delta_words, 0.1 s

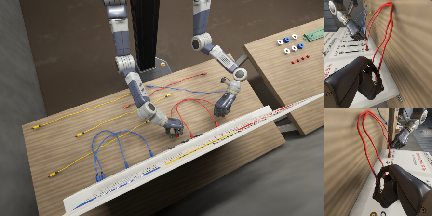R 154 801 100, 30 64 -70, 92 0 39, 2, tips 18 34 106, 23 58 109, 7 46 62, -10 44 55, -22 43 50. L 419 801 214, 31 64 -70, 92 0 40, 3, tips 19 -34 107, 18 -58 108, 7 -46 62, -10 -43 55, -22 -42 50. Base. Camera 868, 8 95 30, 100 -9 0

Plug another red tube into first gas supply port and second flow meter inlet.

R right 1 up 1 near 4 close 2t503513493i498487491m500499501r499500500l501499501 L right 1 up 1 near 3 close 3t500487492i503513492m500500500r500500500l500500500 B500500500
